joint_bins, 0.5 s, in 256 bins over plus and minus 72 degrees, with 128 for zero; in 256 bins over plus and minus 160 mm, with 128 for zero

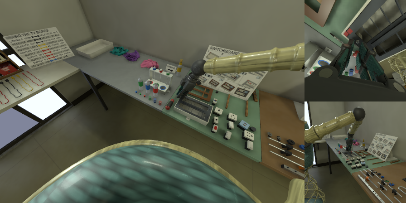R joints 118 30 53 112 -64 -51 -38, 661 -15 66, -5 23 -97, -98 -21 0, 18. Torso joints 579. Base. Camera 123 24 602, 60 20 -77, 31 -95 0

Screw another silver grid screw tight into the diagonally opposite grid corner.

129 146 125 129 127 118 103 40 128 128 128 128
